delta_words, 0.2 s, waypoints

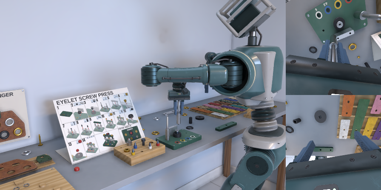R 427 347 1644, 1 100 0, 59 -1 81, 110. L 179 401 1324, -1 100 0, -100 -1 -1, 21. Base. Camera 540, -1 22 98, 100 3 0

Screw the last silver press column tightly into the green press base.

R right 0 L right 30 down 26 away 1 ccw 6 close 21 B500500500
